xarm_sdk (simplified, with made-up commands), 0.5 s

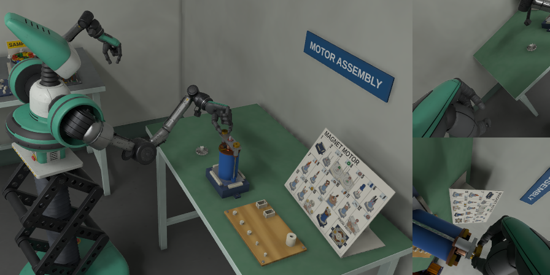R 545 -454 229, -49 -80 -33, 85 -52 -1, 9, tips 15 30 124, 15 62 125, 7 45 63, -10 42 56, -22 41 51. L 411 183 338, -1 0 -100, -91 42 1, 8, tips 15 -31 124, 15 -63 126, 7 -44 74, -10 -40 66, -22 -39 59. Base. Camera -488 -1546 1161, 55 64 -54, 77 -63 3
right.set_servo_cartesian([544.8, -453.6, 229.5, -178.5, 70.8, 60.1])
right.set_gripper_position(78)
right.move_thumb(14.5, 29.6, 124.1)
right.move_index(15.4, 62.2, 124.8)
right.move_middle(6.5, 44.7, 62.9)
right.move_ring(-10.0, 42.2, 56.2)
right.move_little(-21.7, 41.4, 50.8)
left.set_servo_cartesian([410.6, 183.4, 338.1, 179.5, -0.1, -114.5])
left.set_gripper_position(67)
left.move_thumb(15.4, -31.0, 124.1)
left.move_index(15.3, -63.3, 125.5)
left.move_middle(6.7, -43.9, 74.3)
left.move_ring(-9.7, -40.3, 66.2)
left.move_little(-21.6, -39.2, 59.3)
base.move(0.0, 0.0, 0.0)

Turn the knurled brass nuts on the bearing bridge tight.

right.set_servo_cartesian([546.0, -454.1, 229.2, -177.4, 70.6, 50.0])
right.set_gripper_position(0)
right.move_thumb(21.5, 70.6, 103.0)
right.move_index(24.4, 22.2, 102.8)
right.move_middle(6.5, 44.8, 62.9)
right.move_ring(-10.0, 42.8, 55.6)
right.move_little(-21.3, 41.4, 50.8)
left.set_servo_cartesian([410.3, 183.2, 338.3, 179.5, -0.1, -114.5])
left.set_gripper_position(65)
left.move_thumb(15.4, -31.3, 124.2)
left.move_index(14.8, -62.4, 125.0)
left.move_ring(-9.6, -40.3, 66.1)
left.move_little(-21.2, -38.9, 58.7)
